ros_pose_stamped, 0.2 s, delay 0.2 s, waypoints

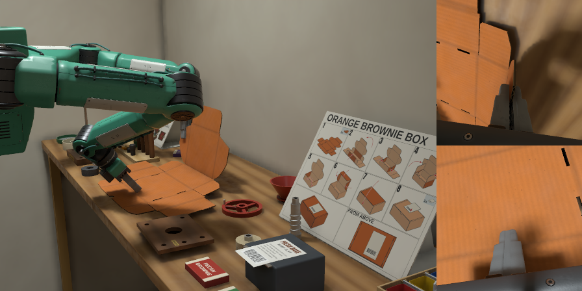R 435 10 18, 63 1 -78, 0 -100 -1, 0. L 663 149 123, -21 -26 -94, 98 2 -22, 2. Base. Camera -28 -1439 521, 44 86 -24, 89 -46 -3
right_pose: {position: {x: 0.4355, y: 0.0102, z: 0.0185}, orientation: {x: -0.943, y: 0.004, z: -0.331, w: 0.006}}
right_gripper: {position: 0.0000}
left_pose: {position: {x: 0.6633, y: 0.1493, z: 0.1227}, orientation: {x: 0.679, y: 0.714, z: -0.168, w: 0.015}}
left_gripper: {position: 0.0021}
base: {forward: 0.0000, left: 0.0000, turn_left: 0.000}

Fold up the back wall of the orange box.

right_pose: {position: {x: 0.4334, y: 0.0096, z: 0.0056}, orientation: {x: -0.950, y: 0.003, z: -0.311, w: 0.007}}
left_pose: {position: {x: 0.5853, y: 0.1487, z: 0.1650}, orientation: {x: 0.697, y: 0.706, z: -0.083, w: 0.097}}
left_gripper: {position: 0.0014}
base: {forward: -0.0002, left: -0.0002, turn_left: -0.001}
